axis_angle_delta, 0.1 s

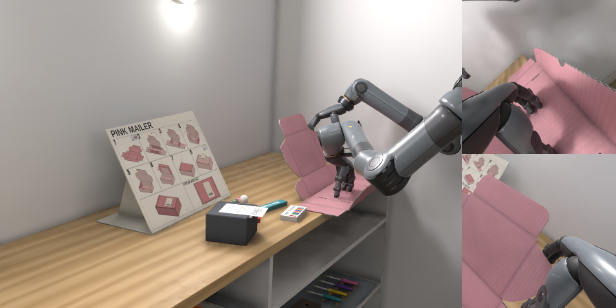R 656 -239 995, 0 24 -97, 97 24 6, 67, tips 17 4 124, 27 85 126, 6 90 125, -16 90 121. L 505 -57 869, 4 -1 -100, 3 100 0, 70, tips 17 -4 124, 27 -89 125, 6 -90 125, -16 -90 121. Base. Camera -143 1748 1406, 50 -84 -22, -86 -52 2

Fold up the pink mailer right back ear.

right position: -3.4 -0.1 1.8; rotation: 0.88 0.33 -0.34 7.4; gripper: 6.7; thumb: 0.0 0.0 0.0; index: 0.0 0.1 -0.1; middle: 0.0 0.0 0.0; ring: 0.0 0.0 0.0
left position: 0.0 0.2 -1.0; rotation: 0.02 0.70 0.71 0.4; gripper: 6.7; thumb: 0.2 -0.2 0.0; index: 0.0 0.1 0.0; middle: 0.0 0.0 0.0; ring: 0.0 0.1 0.0
base: 0.0 0.0 0.0
